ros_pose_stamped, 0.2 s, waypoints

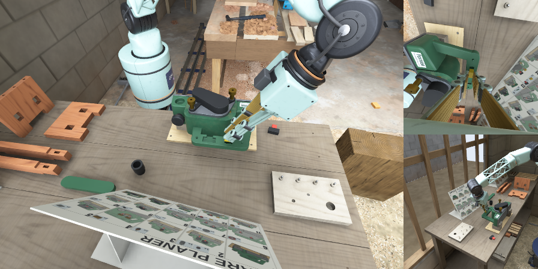R 548 -644 144, -50 0 -87, -1 -100 1, 13. Camera 535 -1018 582, -13 62 -77, 99 16 -4
pose: {position: {x: 0.5485, y: -0.6442, z: 0.1441}, orientation: {x: 0.966, y: -0.003, z: -0.258, w: 0.002}}
gripper: {position: 0.0126}

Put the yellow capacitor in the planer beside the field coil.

pose: {position: {x: 0.5495, y: -0.6443, z: 0.1391}, orientation: {x: 0.966, y: 0.002, z: -0.257, w: -0.001}}
gripper: {position: 0.0000}
